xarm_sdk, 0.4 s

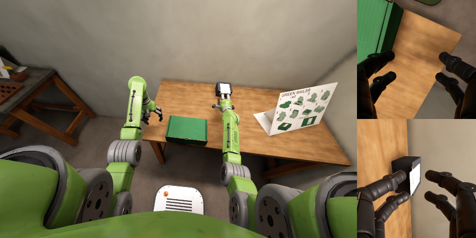R 753 -256 122, 96 1 -27, 27 0 96, 27, tips 18 -22 146, 18 21 145, -18 20 145, -18 -20 145. L 512 200 137, -8 -14 -99, -31 94 -11, 64, tips 18 40 147, 18 -40 147, -18 -41 147, -18 40 147. Base. Camera 105 6 760, 56 5 -83, 9 -100 0
right.set_servo_cartesian([753.4, -256.0, 121.9, 105.5, 0.1, 90.7])
right.set_gripper_position(181)
right.move_thumb(18.5, -22.3, 145.8)
right.move_index(18.4, 20.6, 145.3)
right.move_middle(-18.4, 20.0, 145.4)
right.move_ring(-18.4, -20.0, 145.4)
left.set_servo_cartesian([511.5, 199.6, 136.7, -173.4, -6.8, -162.4])
left.set_gripper_position(433)
left.move_thumb(18.0, 40.4, 147.0)
left.move_index(18.4, -39.8, 146.7)
left.move_middle(-18.4, -40.6, 146.6)
left.move_ring(-18.4, 39.7, 146.8)
base.move(0.0, 0.0, 0.0)

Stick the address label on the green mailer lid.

right.set_servo_cartesian([763.0, -269.2, 123.2, 102.3, 0.2, 89.9])
right.set_gripper_position(208)
right.move_thumb(18.5, -23.3, 146.8)
right.move_index(18.4, 23.5, 146.0)
right.move_middle(-18.4, 22.7, 146.2)
right.move_ring(-18.4, -22.7, 146.1)
left.set_servo_cartesian([512.7, 204.2, 134.2, -177.9, -0.5, -169.8])
left.set_gripper_position(436)
left.move_thumb(18.0, 40.0, 147.2)
left.move_index(18.4, -40.4, 146.8)
left.move_middle(-18.4, -40.3, 146.6)
left.move_ring(-18.4, 40.0, 146.9)
